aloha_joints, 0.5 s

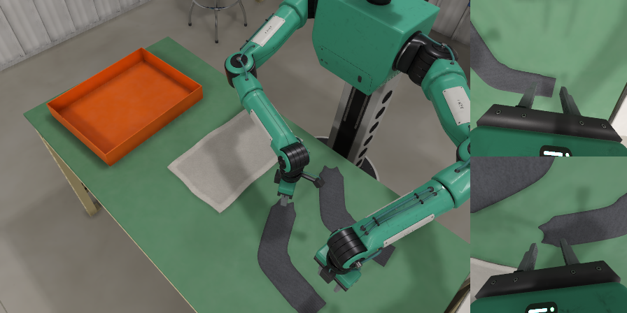R joints 78 -6 -92 69 -102 85 -45, 571 167 66, 0 0 -100, 86 51 0, 48. L joints 100 47 -120 68 105 -72 14, 700 451 118, 0 0 -100, 4 100 0, 48. Torso joints 656. Base. Camera 1133 555 1145, -40 -46 -79, -75 66 0
[1.752, 0.824, -2.093, 1.193, 1.832, -1.263, 0.253, 0.44, 1.355, -0.104, -1.600, 1.208, -1.776, 1.483, -0.780, 0.43, 0.656, 0.000, 0.000, 0.000]

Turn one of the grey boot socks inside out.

[1.598, 0.649, -2.071, 0.860, 1.904, -1.221, 0.099, 0.44, 1.356, -0.103, -1.600, 1.211, -1.776, 1.483, -0.782, 0.43, 0.657, 0.000, 0.000, 0.000]
